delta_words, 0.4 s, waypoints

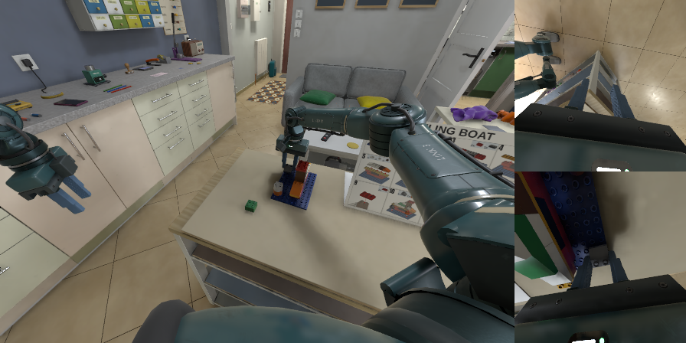R 127 461 581, -1 100 1, -91 -1 40, 30. L -427 341 296, 11 99 3, -35 1 94, 40. Base. Head -23 40. Camera 506, 0 64 76, 100 0 0

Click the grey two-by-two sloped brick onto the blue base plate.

R down 8 tipaway 0 close 29 L right 0 B500500500
